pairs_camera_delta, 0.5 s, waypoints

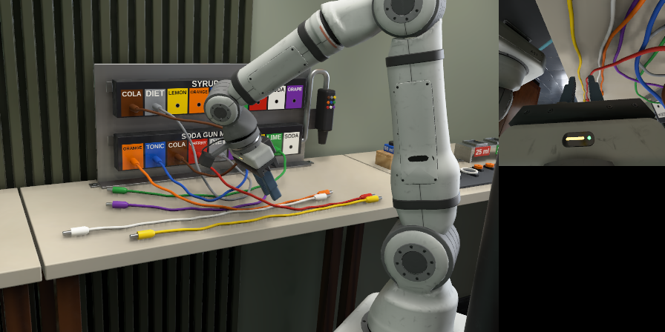R 46 53 1103, 41 78 48, -46 -27 84, 24. Base. Camera 421, 5 -96 -28

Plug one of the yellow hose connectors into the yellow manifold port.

position x=-1 y=+34 z=+10 rotation rx=+0.0 ry=+0.3 rz=+0.0
